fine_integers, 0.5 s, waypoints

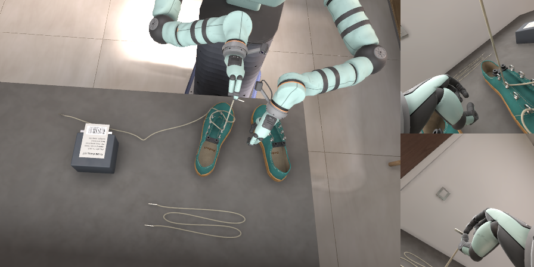R 605 68 301, 68 20 -70, 72 -1 69, 0, tips 14 31 90, 16 43 91, 5 38 54. L 600 148 104, 4 -29 -96, -100 0 -4, 6, tips 15 -26 90, 15 -53 92, 5 -36 62. Base. Camera 1020 50 1014, -39 -5 -92, -28 96 6
60462,6765,30087,17600,18936,9290,0,1447,3137,9036,1644,4283,9149,547,3774,5439,60005,14796,10374,20693,-20843,3528,615,1475,-2605,9017,1493,-5328,9169,507,-3631,6207,0,0,0

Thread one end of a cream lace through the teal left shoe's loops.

60531,6615,31134,17604,18865,9278,50,1487,3520,8865,1612,3981,8956,548,3779,5435,60006,14830,10353,20693,-20842,3529,573,1483,-2613,9017,1493,-5317,9160,504,-3672,6194,41,-47,6
